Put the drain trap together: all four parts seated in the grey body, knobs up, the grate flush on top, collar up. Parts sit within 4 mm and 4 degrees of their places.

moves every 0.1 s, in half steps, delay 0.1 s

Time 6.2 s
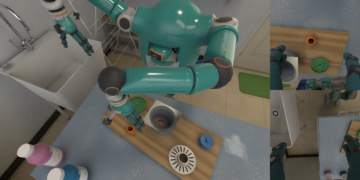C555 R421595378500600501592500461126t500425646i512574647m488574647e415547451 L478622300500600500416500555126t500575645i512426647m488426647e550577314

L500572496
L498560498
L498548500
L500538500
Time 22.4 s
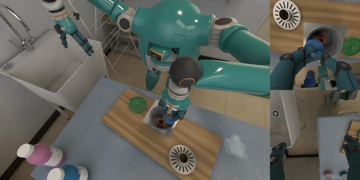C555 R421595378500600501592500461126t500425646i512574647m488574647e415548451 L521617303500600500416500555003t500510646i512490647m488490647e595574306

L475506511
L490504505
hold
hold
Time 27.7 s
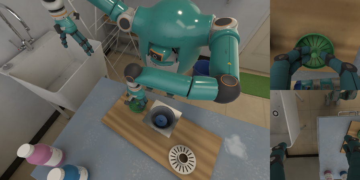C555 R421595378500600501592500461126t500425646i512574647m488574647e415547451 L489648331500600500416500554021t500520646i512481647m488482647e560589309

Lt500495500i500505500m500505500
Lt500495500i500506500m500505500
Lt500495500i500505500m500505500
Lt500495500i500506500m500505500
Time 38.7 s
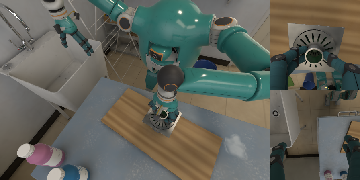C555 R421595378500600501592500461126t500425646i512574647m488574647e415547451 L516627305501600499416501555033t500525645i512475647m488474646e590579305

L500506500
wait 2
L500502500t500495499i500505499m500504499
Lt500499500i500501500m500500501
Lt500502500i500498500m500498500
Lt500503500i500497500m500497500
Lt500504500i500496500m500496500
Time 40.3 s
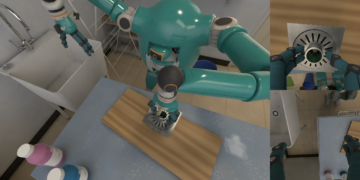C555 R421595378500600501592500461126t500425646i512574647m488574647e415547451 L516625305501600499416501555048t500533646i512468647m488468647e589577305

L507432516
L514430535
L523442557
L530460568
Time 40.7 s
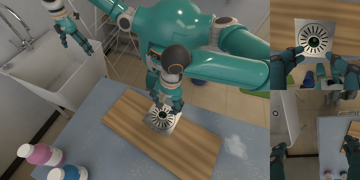C555 R421595378500600501592500461126t500425646i512574647m488574647e415547451 L519611313500600499416501555048t500533646i512468646m488468647e591571307

L530470570
L527478563e516476507
L523484551
L516490535
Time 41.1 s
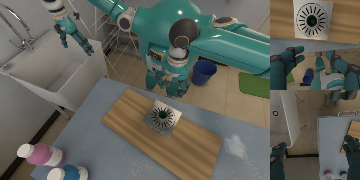C555 R421595378500600501592500461126t500425646i512574647m488574647e415547451 L524606325501600498416501555048t500533646i512468646m488468647e594567308

L507494516
hold
hold
hold
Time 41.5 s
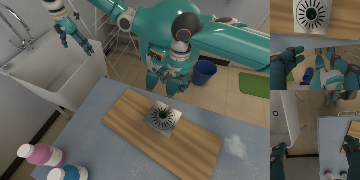C555 R421595378500600501592500461126t500425646i512574647m488574647e415548451 L526605328501600499416501555048t500533646i512468646m488468647e595565308

hold
hold
hold
hold
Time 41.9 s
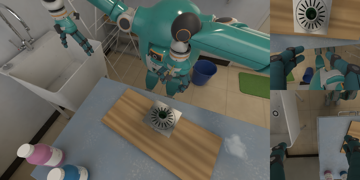C555 R421595378500600501592500461126t500425646i512574647m488574647e415548451 L526605328501600499416501555048t500533646i512468646m488468647e595565308

hold
hold
hold
hold
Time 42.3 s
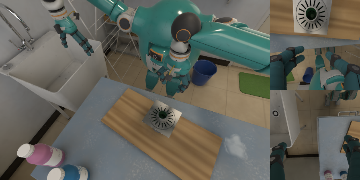C555 R421595378500600501592500461126t500425646i512574647m488574647e415548451 L526605328501600499416501555048t500533646i512468646m488468647e595565308

done
